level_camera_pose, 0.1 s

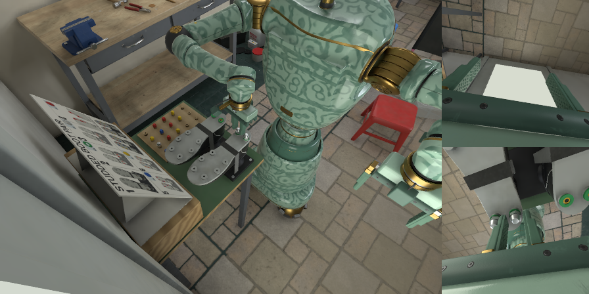R 46 674 552, 0 100 0, -67 0 74, 26. L 343 524 216, 0 100 0, 69 0 -73, 110. Base. Camera 830, -2 82 58, 100 2 0
R511668388500600500433500574026 L586631304500600500569500427110 B500500500

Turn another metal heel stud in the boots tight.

R511669388500600500407500536026
